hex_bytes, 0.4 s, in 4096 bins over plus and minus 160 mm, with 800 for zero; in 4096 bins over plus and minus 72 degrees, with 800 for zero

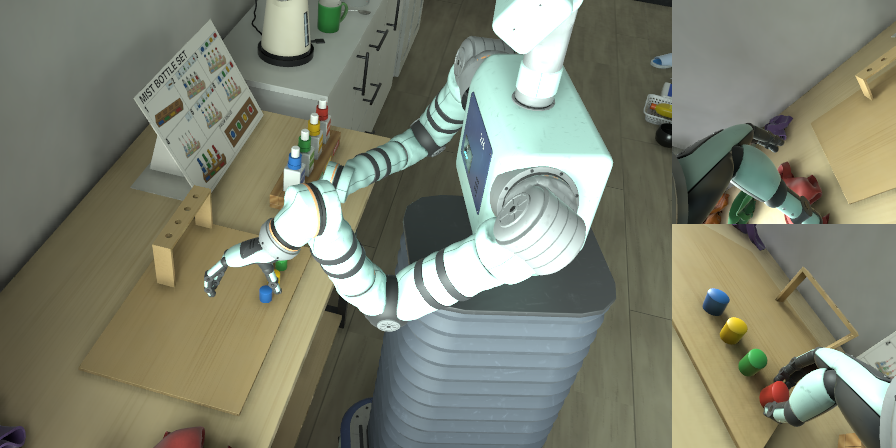R -26 1097 1168, 0 100 0, -100 0 1, 22, tips 12 22 105, 20 57 105, 5 56 106. L -82 823 774, 0 100 0, 100 0 2, 81, tips 13 10 103, 18 -89 104, 3 -89 105. Base. Camera 1926, 5 66 75, 100 -7 0

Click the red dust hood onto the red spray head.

7FD7FB7A47FC7FB807F5881B8F17A57E878A7DA8007A17D1800800800800800800000800800800800800800800800800800800800
